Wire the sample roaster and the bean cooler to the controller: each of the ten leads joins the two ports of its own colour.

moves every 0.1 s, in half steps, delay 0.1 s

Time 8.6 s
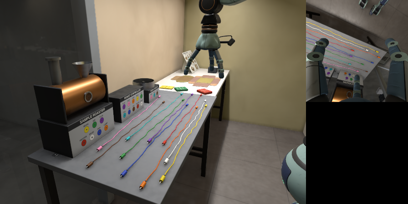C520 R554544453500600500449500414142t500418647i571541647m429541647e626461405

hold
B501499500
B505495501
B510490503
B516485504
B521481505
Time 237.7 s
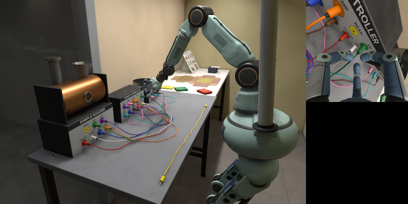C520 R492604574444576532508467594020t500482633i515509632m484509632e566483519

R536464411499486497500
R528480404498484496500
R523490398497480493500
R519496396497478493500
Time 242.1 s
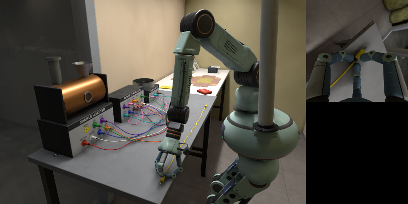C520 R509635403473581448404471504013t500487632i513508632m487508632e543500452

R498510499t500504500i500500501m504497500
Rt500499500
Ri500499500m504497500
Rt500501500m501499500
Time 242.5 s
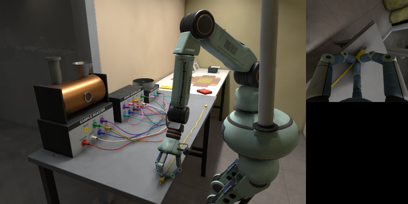C520 R509635403473581448405471504010t500488632i513509632m491506632e543500452

R500510500t500504499i496497498m503497497
hold
R497506501
R493490503498500503500m503497497
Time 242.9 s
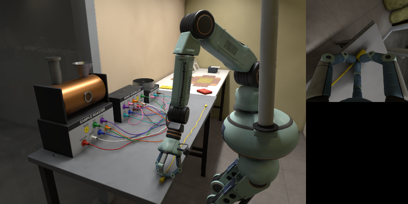C520 R509635403473581448404471504007t500490632i512507630m492506632e543500452

R490470505498502506500
R478450512498514511500t500503498i497498499m504497497
R466444519499524513500t500504498i497498499m505496497
R456448524500530514500t500504497i497498498m505496496
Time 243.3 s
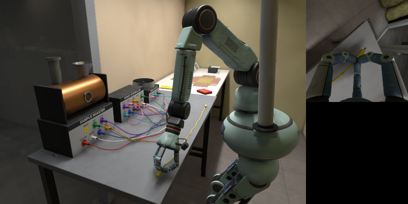C520 R504626405463578450407464513004t500490632i508505629m492506632e547494455

R448454526500534514500t500504497i498498499m506495496
R444460528503534514500t500505497i498499499
R444466531503534514500i497499499m507494495
R444468531502534511500t500506497i497498499m508494494
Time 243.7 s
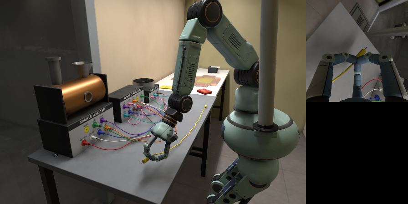C520 R492617412444574462418455534002t500491632i507504629m493506632e551489456

R442472534502534511500t500507496i496498498m508493493
R441472536503536509500m509493493
R441474536503536509500i496498498
R441476536503536509500
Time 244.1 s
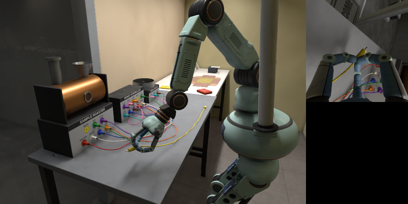C520 R479611420432570480432449553001t500491632i506504629m493506633e552488456

R442478539503536507500
R444480540501538506500
R445482541500538504500
R447484542499538502500
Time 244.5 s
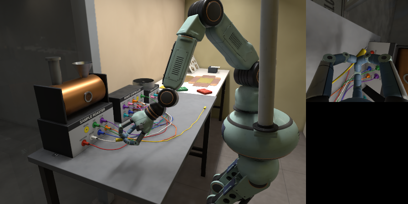C520 R468607428426568498448446567001t500491632i506504629m493506633e551489455

R447488542496536500500i497498498m508493494
R447492545494536498500t500506497i498499499m507494495
R447496545494536498500t500505497
R449500543492536497500t500506497
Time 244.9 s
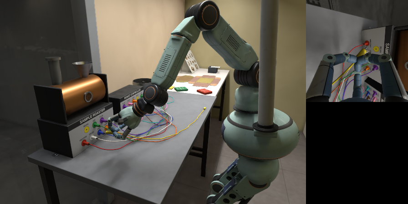C520 R455605439429569517470449581001t500491633i506504630m493506633e547493456

R450506541491536496500
R448514540488534497500
R447520537486532496500
R450524534484530495500
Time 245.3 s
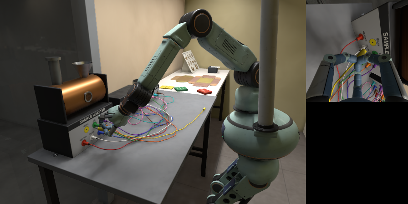C520 R444608448438573528490457590001t500492633i506504630m493507634e540501457

R450526530482530495500
R461522520483524496500
R472516513488516497500
R486506507493508500500
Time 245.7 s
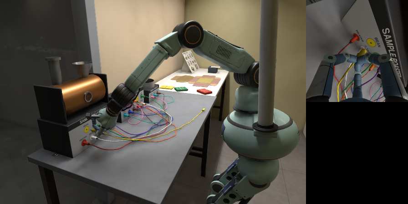C520 R436613452445578530505467594001t500492633i506504630m493507634e535508458

R491502506
hold
hold
R500500500
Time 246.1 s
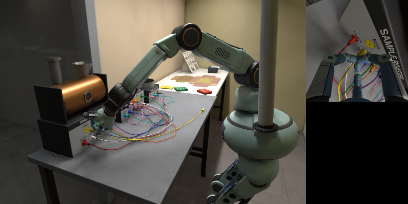C520 R435613454446579529507469595001t500492633i507504630m493507634e534511459

hold
hold
R491500503500504500500
R482498505499506497500
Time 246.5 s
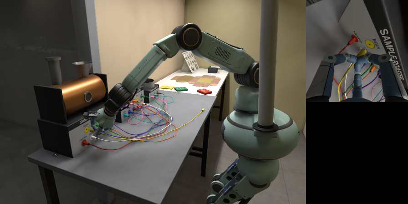C520 R434613454446579530508469595001t500492633i507504630m493507634e534511459

R481500507
R484500506500502500500
R486500507501502503500
R482498510502500504500
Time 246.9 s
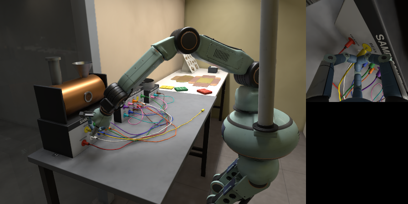C520 R431613455447579531510470595001t500492633i506504630m493507634e532514459

R475500513t500507495i496498497m508493493
R474500514501500503500i495497497m509492492
R476500515t500508495i495497497m511492492
hold
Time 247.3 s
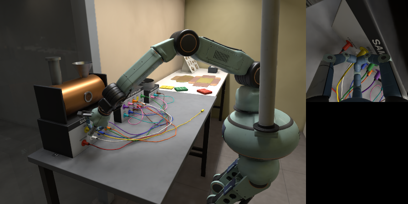C520 R428613456446578531510469595001t500491633i505503629m491506634e531516460

R492500505
R502502501
R506502499
R507502500
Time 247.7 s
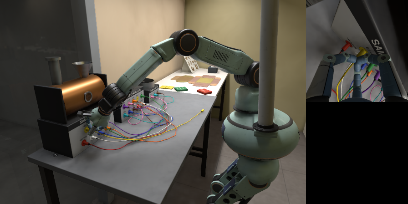C520 R429613456446578531510469595001t500491633i506503630m492506634e532515460

hold
Rt500506496i497498498m508494494
Rt500507495i496498497m509493492
Rt500506496i497498498m508493494
Rm507493494
R501498498t500502497i500500499m504495495
Rt500496498i505503501m497500497
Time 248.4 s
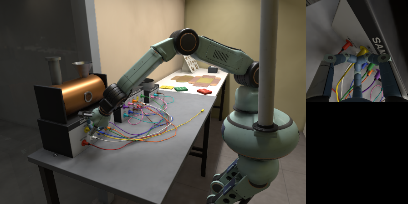C520 R429613456446578531510469594000t500492633i506504631m493506634e532515460

Rt500491500i509505502m492502499
Rt500491500m491503499
hold
Rt500498500
